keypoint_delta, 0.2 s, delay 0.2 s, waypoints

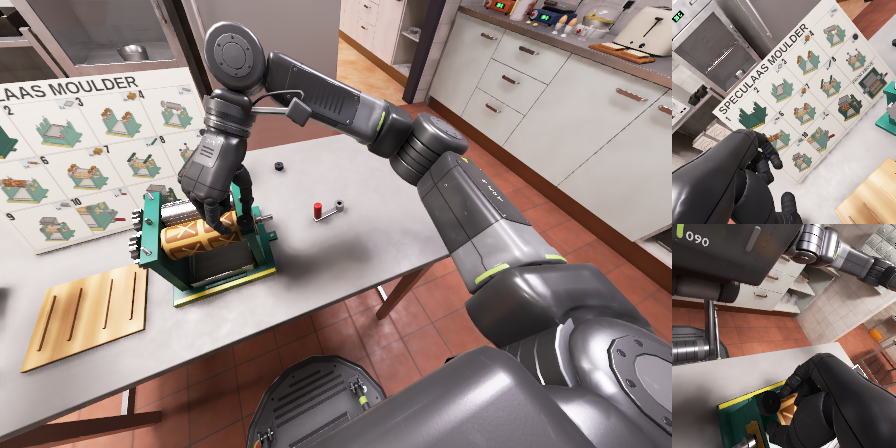R -150 310 236, 0 100 -1, -45 0 -89, 19, tips 15 23 124, 15 71 125, 6 44 74, -10 41 66, -22 40 59. L -525 256 174, 0 100 0, 22 0 -97, 17, tips 17 -24 106, 17 -69 107, 6 -44 74, -10 -40 66, -21 -40 59. Base. Camera 1266, 5 80 60, 100 -6 0

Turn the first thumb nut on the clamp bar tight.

R520499478496500499505501505t500500501i500499500m500500500r500500500l500500500 L502498499500501496498501505t500501501i500499501m500500500r500500500l499500499 B500500500
